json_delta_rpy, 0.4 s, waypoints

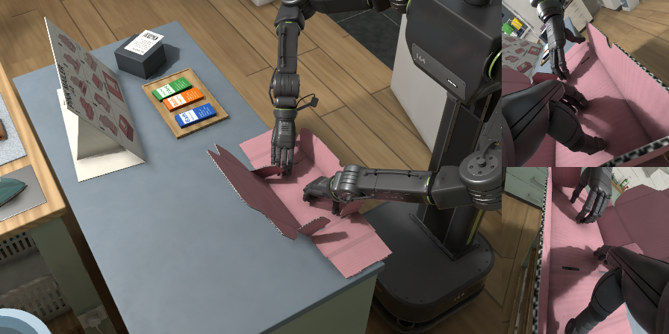R 478 -140 867, 0 0 -100, 58 81 0, 81, tips 12 -31 89, 17 110 90, 3 110 91, -11 111 88, -26 106 69. L 489 50 875, 1 -1 -100, -16 99 -1, 56, tips 13 -5 104, 18 -73 105, 3 -74 105, -10 -74 102, -23 -75 91. Base. Camera 1077 806 2089, -30 -59 -75, -87 50 -5

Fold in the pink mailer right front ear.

{"right": {"position": {"x": -15.0, "y": -81.0, "z": 6.2}, "rotation": {"roll": -0.3, "pitch": 0.4, "yaw": 8.7}, "thumb": {"thumb_x": 0.4, "thumb_y": 0.3, "thumb_z": 0.3}, "index": {"index_x": 0.6, "index_y": 0.7, "index_z": -0.5}, "middle": {"middle_x": -0.1, "middle_y": -0.2, "middle_z": 0.6}, "ring": {"ring_x": -0.1, "ring_y": 0.0, "ring_z": 0.0}, "little": {"little_x": -0.8, "little_y": -0.7, "little_z": 0.5}}, "left": {"position": {"x": -0.7, "y": 0.6, "z": -9.2}, "rotation": {"roll": 0.6, "pitch": 0.5, "yaw": -0.3}, "grip": 0.69, "thumb": {"thumb_x": -3.8, "thumb_y": -2.3, "thumb_z": 0.0}, "index": {"index_x": 0.0, "index_y": -0.1, "index_z": 0.0}, "middle": {"middle_x": 0.0, "middle_y": -3.9, "middle_z": 2.0}, "ring": {"ring_x": 0.0, "ring_y": 0.2, "ring_z": 0.0}, "little": {"little_x": 0.0, "little_y": 0.1, "little_z": 0.2}}, "base": {"forward": 0.0, "left": 0.2, "turn_left": 0.0}}
